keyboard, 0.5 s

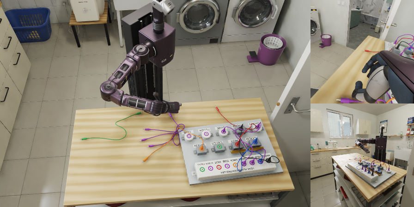R 69 1309 981, 1 87 49, 99 -6 9, 12, tips 15 22 91, 14 57 92, 6 37 63, -8 34 56, -18 33 50. Base. Camera 1427, -2 79 61, 100 3 0

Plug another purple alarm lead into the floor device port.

> f73 s1 k3 q15 j2
